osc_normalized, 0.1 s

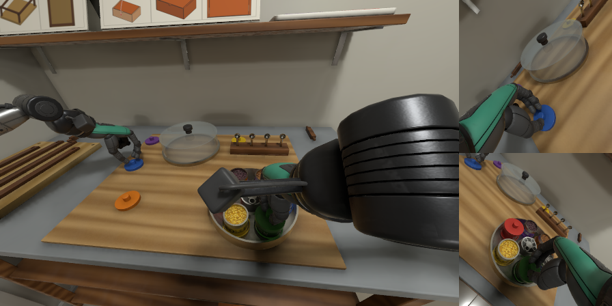R 423 -43 73, 0 0 -100, 99 17 0, 10, tips 16 35 124, 24 61 125, 6 59 125, -10 43 56, -22 42 51. L 609 377 44, 0 0 -100, -94 34 0, 16, tips 15 -32 125, 24 -63 125, 6 -63 125, -10 -40 66, -22 -39 60. Base. Camera 250 10 328, 81 10 -58, 10 -99 -4

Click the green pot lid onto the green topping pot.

[-0.001, 0.000, 0.005, 0.000, 0.000, 0.000, 0.73, 0.000, -0.008, 0.000, 0.001, 0.015, 0.001, 0.001, 0.010, -0.001, 0.000, 0.000, 0.000, 0.000, 0.000, 0.000, 0.000, 0.000, -0.019, 0.000, 0.000, 0.000, 0.83, 0.000, -0.010, 0.000, 0.000, 0.007, 0.000, 0.000, 0.007, 0.000, 0.000, 0.000, 0.000, 0.000, 0.000, 0.000, 0.000, 0.000, 0.000]
